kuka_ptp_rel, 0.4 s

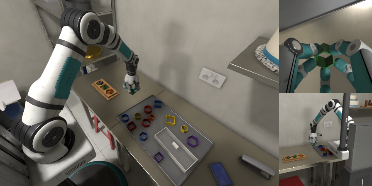R joints -21 41 96 0 43 -85, 592 201 923, 0 0 -100, -27 96 0, 30, tips 0 -24 146, 22 -7 146, 13 18 146, -14 18 146, -23 -8 146. Torso joints 737. Base. Camera 140 -377 1595, 49 54 -69, 76 -65 3

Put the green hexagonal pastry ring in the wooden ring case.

PTP_REL {A1 -9.38, A2 0.02, A3 -0.09, A4 -0.31, A5 -0.19, A6 15.05}
GRIP(15.5)
